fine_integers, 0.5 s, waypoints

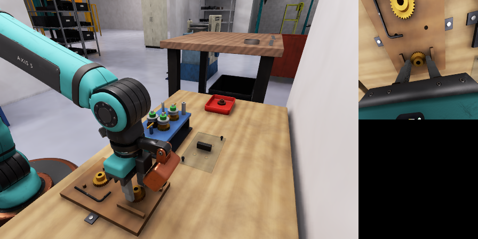R 748 -47 41, 0 0 -100, 9 100 0, 39. Camera 952 -309 412, -29 82 -49, 94 33 0
74817,-4711,4124,1425,31372,-32,3857

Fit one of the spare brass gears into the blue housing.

74802,-4725,4047,1448,31380,-29,2891
